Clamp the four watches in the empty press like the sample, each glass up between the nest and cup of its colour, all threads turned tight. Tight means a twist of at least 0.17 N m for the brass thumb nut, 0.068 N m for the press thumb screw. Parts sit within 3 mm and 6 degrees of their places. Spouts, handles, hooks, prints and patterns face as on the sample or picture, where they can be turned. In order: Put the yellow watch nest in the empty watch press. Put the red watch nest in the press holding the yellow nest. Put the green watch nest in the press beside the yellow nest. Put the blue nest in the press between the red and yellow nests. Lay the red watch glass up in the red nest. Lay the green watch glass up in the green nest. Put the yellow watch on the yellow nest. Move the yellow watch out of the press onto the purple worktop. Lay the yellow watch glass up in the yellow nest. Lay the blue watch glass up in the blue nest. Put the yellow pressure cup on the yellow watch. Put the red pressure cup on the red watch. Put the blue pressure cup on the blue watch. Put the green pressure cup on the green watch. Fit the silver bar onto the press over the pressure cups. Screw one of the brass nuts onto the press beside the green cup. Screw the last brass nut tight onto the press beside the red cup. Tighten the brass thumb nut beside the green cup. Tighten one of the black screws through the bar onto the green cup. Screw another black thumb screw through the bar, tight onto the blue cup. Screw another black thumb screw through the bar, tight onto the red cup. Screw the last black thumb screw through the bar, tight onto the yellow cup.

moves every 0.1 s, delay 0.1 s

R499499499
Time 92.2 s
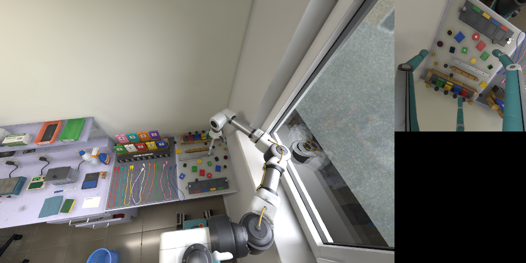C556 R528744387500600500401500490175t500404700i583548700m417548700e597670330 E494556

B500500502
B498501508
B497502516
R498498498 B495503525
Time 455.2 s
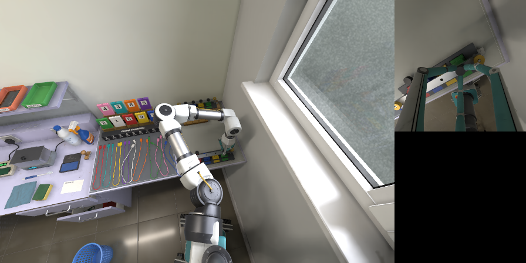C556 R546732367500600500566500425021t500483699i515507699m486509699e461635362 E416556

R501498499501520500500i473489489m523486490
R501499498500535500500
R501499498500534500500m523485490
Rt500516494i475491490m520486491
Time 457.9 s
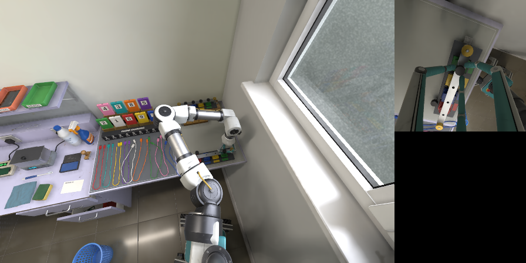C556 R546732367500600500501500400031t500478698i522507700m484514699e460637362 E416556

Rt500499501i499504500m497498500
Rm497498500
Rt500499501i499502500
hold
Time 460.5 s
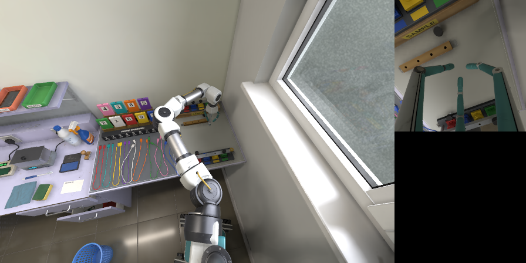C556 R522728433501600507578504438036t500475700i521512700m479512699e462641363 E416556

R476505565503472498500
R481513549503476498500
R488518533502482499500
R494519517502489500500
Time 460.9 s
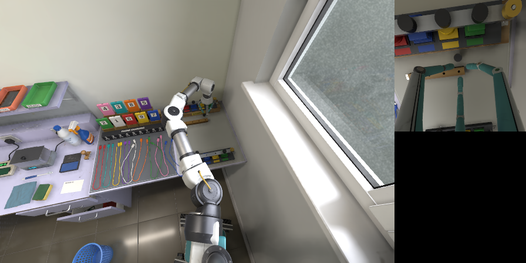C556 R515730453501600509593503463036t500475700i521512700m479512699e471645368 E416556

R498515507
hold
R500504499
hold
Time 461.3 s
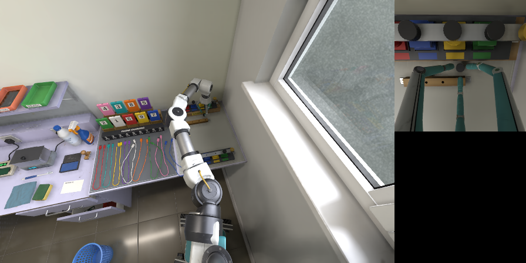C556 R514735456500599510595503469036t500475700i521512700m479512699e472647369 E416556

hold
hold
R501498498
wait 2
R501498498
hold
R501498498
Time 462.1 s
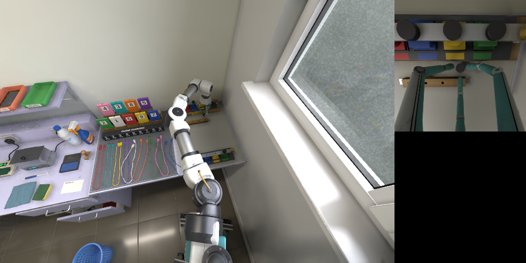C556 R514735456500599510595503469036t500475700i521512700m479512699e472647369 E416556

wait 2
R501503498
R501509497500500499500
R501514497
R501516498
R501514498
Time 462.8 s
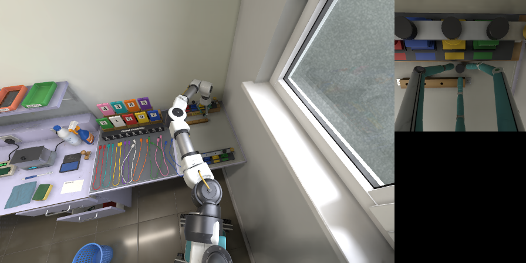C556 R514738456501599510595502469036t500475700i521512700m479512699e472649369 E416556

R501510498
R500506498
hold
hold
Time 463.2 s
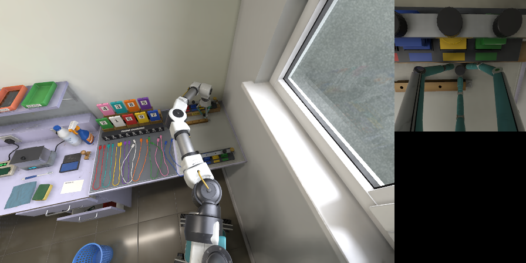C556 R514742456501599510595502469036t500475700i521512700m479512699e472651369 E416556

Rt500503500i497498500m502499500
Rt500505500i495497500m504498500
Rt500505500
Rt500505500i495497500m504498500
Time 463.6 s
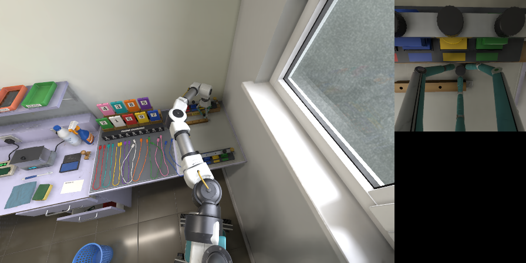C556 R514742456501599510595502469029t500479700i517510700m482511699e472651369 E416556

Rt500505500i495497500m504497500
Rt500501500i499499500
Rt500503499i497498498m502498499
Rt500507497i491495496m507496497
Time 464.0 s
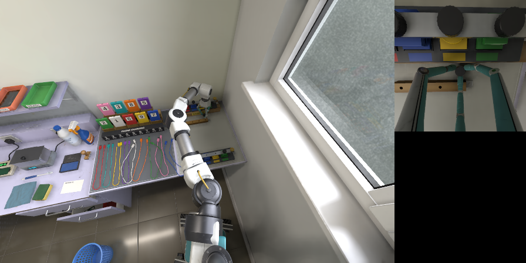C556 R514742456501599510595502469024t500481700i515509700m484510700e472651369 E416556

Ri491495497
hold
Rt500505499i493495498
hold
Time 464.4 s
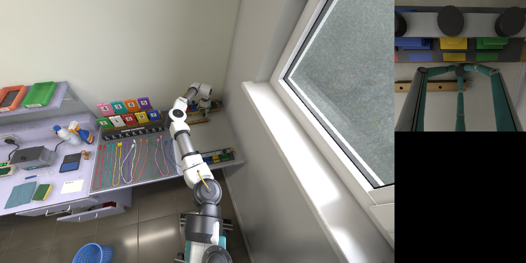C556 R514742456501599510595502469022t500483699i514509699m484510699e472651369 E416556

hold
R501494496500495500500
R501487490500486499500e500493500
R501473477499470497500e489482495
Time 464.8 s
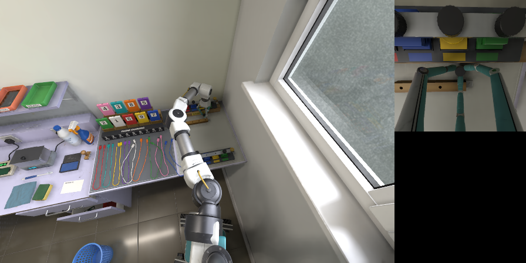C556 R514742455501599510596502471022t500483699i514509699m484510699e471650369 E416556

R501460462498453495500e478470488
R501455446496440494500e469464480
R501458434495433494500
R502470427495429495500t500507498i491494497m508495497
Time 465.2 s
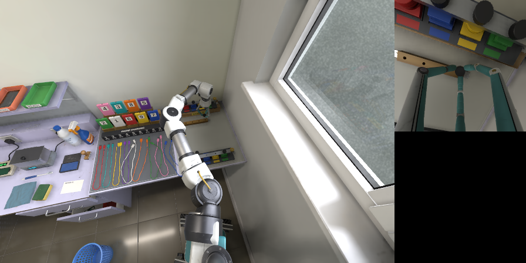C556 R514731444501600509598497520022t500483699i514509699m484510699e462639362 E416556

R502482423494428496500t500508498i490494497m509494497e470471474
R502492422494427496500m510494497e474471474
R502497421494427496500e478473475
R501499422494427497500i490493496e482471475
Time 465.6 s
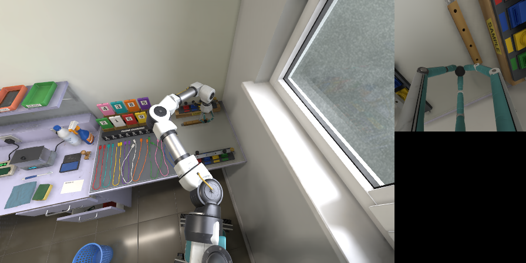C556 R515725421501600505556495582022t500483699i514508700m484510699e452628353 E416556

R501499421493427498500e486471476
R501499422493427499500e490468476
R502499422493427500500e493466476
R502499422494427501500e497465476
